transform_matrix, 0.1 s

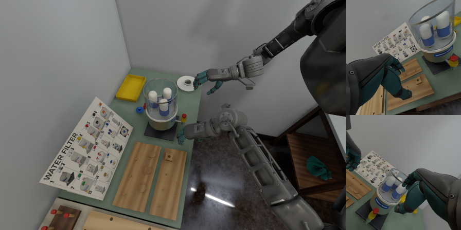R 433 -13 1113, 44 6 -90, 89 14 44, 60, tips 15 10 125, 21 85 126, 4 85 126, -12 83 122. L 449 208 1034, 0 0 -100, -100 -9 0, 60, tips 15 -9 125, 21 -84 125, 4 -84 125, -12 -85 122. Base. Camera 492 516 1638, 8 -56 -82, -98 -19 3
right matrix: -0.149 0.888 0.435 0.433 0.989 0.137 0.059 -0.013 -0.007 0.439 -0.898 1.113; gripper: 0.060; thumb: 0.015 0.010 0.125; index: 0.021 0.085 0.126; middle: 0.004 0.085 0.126; ring: -0.012 0.083 0.122
left matrix: 0.085 -0.996 -0.001 0.449 -0.996 -0.085 -0.005 0.208 0.005 0.001 -1.000 1.034; gripper: 0.060; thumb: 0.015 -0.009 0.125; index: 0.021 -0.084 0.125; middle: 0.004 -0.084 0.125; ring: -0.012 -0.085 0.122
base: 0.000 0.000 0.000

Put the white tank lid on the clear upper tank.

right matrix: 0.007 0.915 0.404 0.442 1.000 -0.003 -0.011 -0.058 -0.008 0.404 -0.915 1.093; gripper: 0.074; thumb: 0.015 0.002 0.125; index: 0.021 0.091 0.125; middle: 0.004 0.091 0.125; ring: -0.012 0.092 0.122
left matrix: 0.085 -0.996 -0.001 0.449 -0.996 -0.085 -0.005 0.208 0.004 0.001 -1.000 1.034; index: 0.021 -0.085 0.125; middle: 0.004 -0.085 0.125
